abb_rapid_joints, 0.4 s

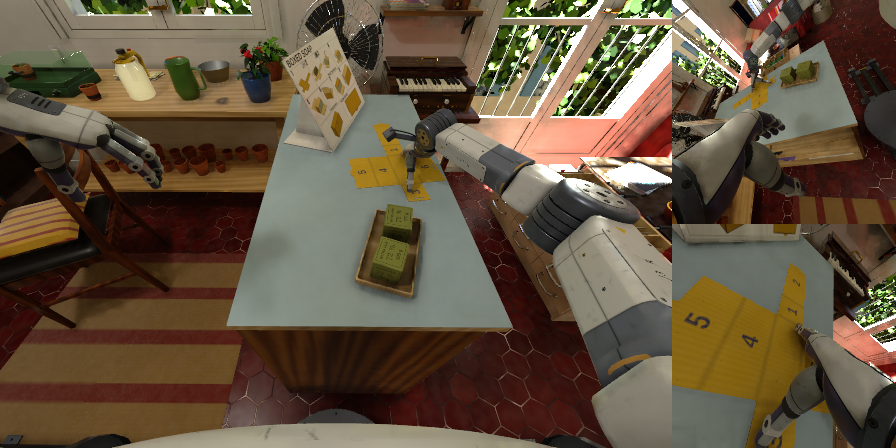R joints 77 25 -78 52 -122 61 -143, 763 -223 848, -9 1 -100, 99 -11 -9, 96, tips 17 -31 114, 27 145 96, 4 155 100, -17 145 97, -39 125 83. L joints -25 101 45 108 131 -78 -43, 422 333 1094, 0 0 -100, -34 94 0, 88, tips 15 5 125, 21 -99 125, 4 -99 125, -12 -99 122, -28 -98 106. Torso joints 634. Base. Head 0 49. Camera 128 0 1343, 66 0 -75, 0 -100 0
T_ROB_R: MoveAbsJ [77.1,25.1,-78.1,52.1,-121.8,61.2,-142.5], vmax, fine, tool0;
T_ROB_R: g_MoveTo 96.0;
T_ROB_R: Set_thumb [17.0,-30.8,114.3];
T_ROB_R: Set_index [26.7,144.8,95.6];
T_ROB_R: Set_middle [4.2,154.9,100.2];
T_ROB_R: Set_ring [-17.4,144.9,97.3];
T_ROB_R: Set_little [-39.0,124.7,83.5];
T_ROB_L: MoveAbsJ [-25.2,101.3,45.1,107.7,131.1,-77.5,-42.9], vmax, fine, tool0;
T_ROB_L: g_MoveTo 88.3;
T_ROB_L: Set_thumb [15.2,4.8,124.6];
T_ROB_L: Set_index [21.0,-98.5,125.3];
T_ROB_L: Set_middle [4.0,-98.7,125.2];
T_ROB_L: Set_ring [-12.5,-98.9,121.6];
T_ROB_L: Set_little [-27.9,-97.7,105.8];
Set_torso [633.8];
Set_base [0.0,0.0,0.0];
Set_head [0.1,48.7];

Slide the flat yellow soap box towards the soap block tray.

T_ROB_R: MoveAbsJ [76.3,22.3,-77.4,51.1,-124.7,63.1,-138.2], vmax, fine, tool0;
T_ROB_R: Set_thumb [15.7,-30.5,113.8];
T_ROB_R: Set_index [27.4,146.1,93.9];
T_ROB_R: Set_middle [4.9,148.1,106.7];
T_ROB_R: Set_ring [-17.4,145.1,97.2];
T_ROB_R: Set_little [-39.0,125.2,82.8];
T_ROB_L: MoveAbsJ [-25.4,101.6,45.1,107.3,131.4,-77.5,-43.2], vmax, fine, tool0;
T_ROB_L: Set_thumb [15.2,4.5,123.9];
T_ROB_L: Set_index [21.0,-97.8,125.3];
T_ROB_L: Set_middle [4.1,-98.9,125.2];
T_ROB_L: Set_ring [-12.5,-98.7,121.6];
T_ROB_L: Set_little [-28.2,-99.1,105.5];
Set_torso [632.4];
